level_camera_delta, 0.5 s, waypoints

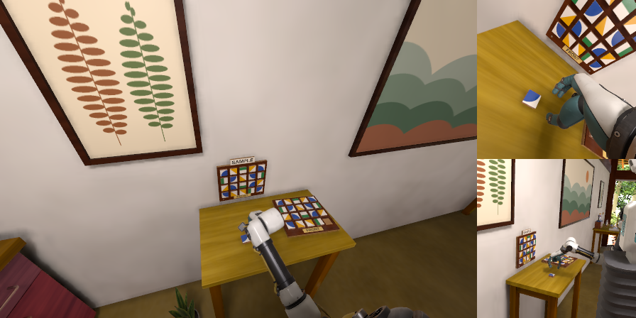R 73 669 468, 0 100 1, -25 -1 97, 45, tips 15 17 124, 24 77 125, 6 77 125, -10 40 66, -22 39 60. Base. Camera 730, 0 51 86, 100 0 0

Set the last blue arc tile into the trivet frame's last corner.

R458524490500497500501t500500500i500500500m500500500r500500500l500500500 B500500500
